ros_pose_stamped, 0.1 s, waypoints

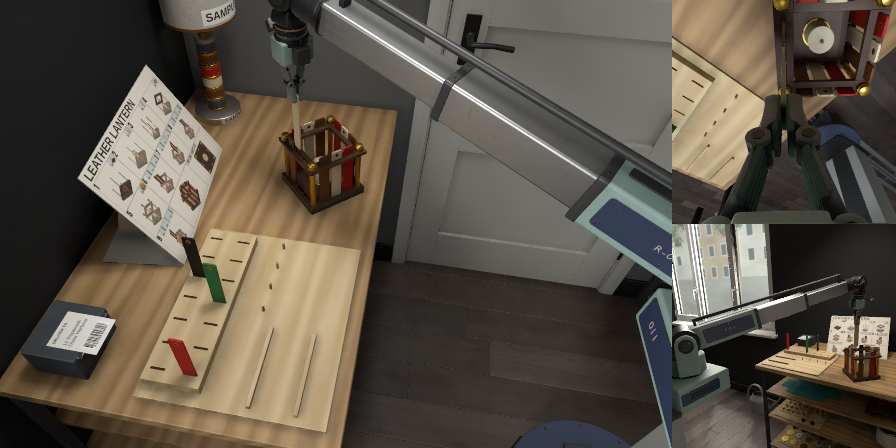R 860 -453 306, 0 0 -100, -73 -68 0, 3. Base. Camera 604 458 917, 12 -66 -74, -98 -19 1
pose: {position: {x: 0.8604, y: -0.4534, z: 0.3062}, orientation: {x: -0.918, y: 0.397, z: 0.001, w: 0.001}}
gripper: {position: 0.0028}
base: {forward: 0.0000, left: 0.0000, turn_left: 0.000}

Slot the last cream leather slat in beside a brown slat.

pose: {position: {x: 0.8600, y: -0.4543, z: 0.2942}, orientation: {x: -0.918, y: 0.397, z: 0.000, w: -0.001}}
gripper: {position: 0.0000}
base: {forward: -0.0002, left: 0.0000, turn_left: 0.000}
